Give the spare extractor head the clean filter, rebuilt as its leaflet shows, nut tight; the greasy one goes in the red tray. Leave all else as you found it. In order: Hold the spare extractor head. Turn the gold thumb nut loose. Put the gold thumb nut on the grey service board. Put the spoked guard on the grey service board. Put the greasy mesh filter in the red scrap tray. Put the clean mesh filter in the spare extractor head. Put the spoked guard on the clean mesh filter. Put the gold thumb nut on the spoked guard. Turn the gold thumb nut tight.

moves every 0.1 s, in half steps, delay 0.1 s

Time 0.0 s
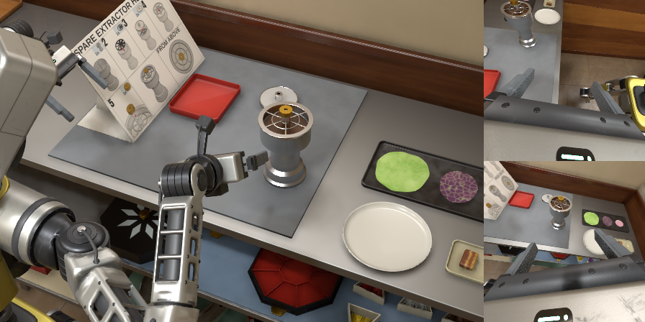C545 R489719470535555576593468481110e462722365 L404738538571560462448508415110e316758552

hold
R500494500 L500494500
R500480500e502482501 L500480500e500480500
R500466500e498462499 L500464500e500464500
R500458500e498456499 L500458500e500458500
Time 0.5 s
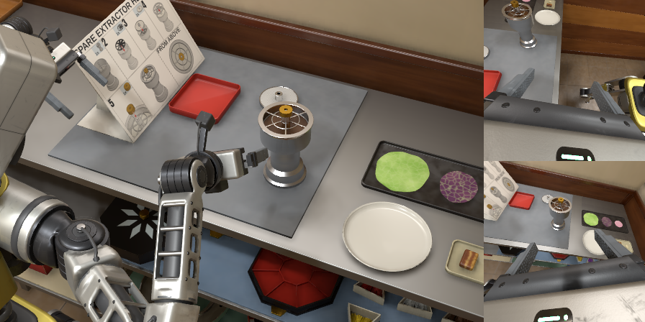C545 R489716470534555576593468481110e462721365 L404735538571560462448508415110e316756552

R500462500e500460500 L500464500e498462499
R500474500e498470499 L500474500e498472499
hold
hold
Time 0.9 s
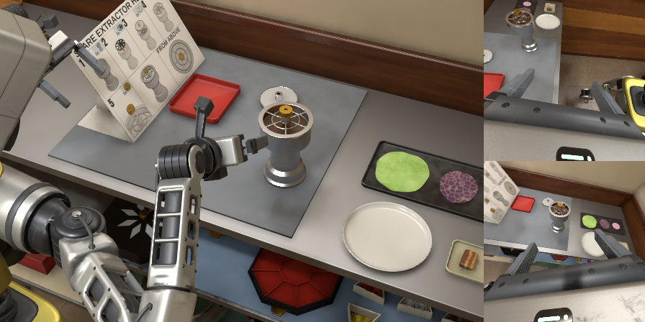C545 R489709470535555576593468481110e462712365 L404728538571560462448508415110e316747552

hold
hold
hold
B500500499
B500500495
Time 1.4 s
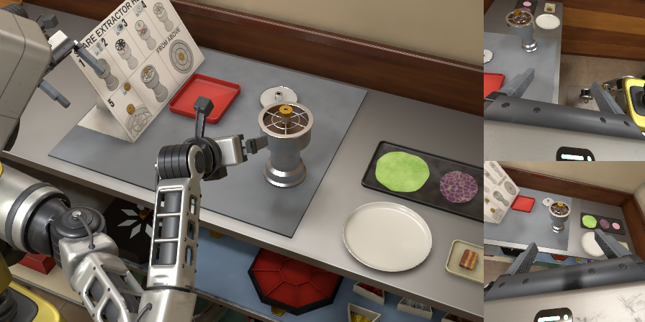C545 R489709470535555576593468481110e462712365 L404728538571560462448508415110e316747552

B500500488
B500500480
B500500473
R501500498 B500500466
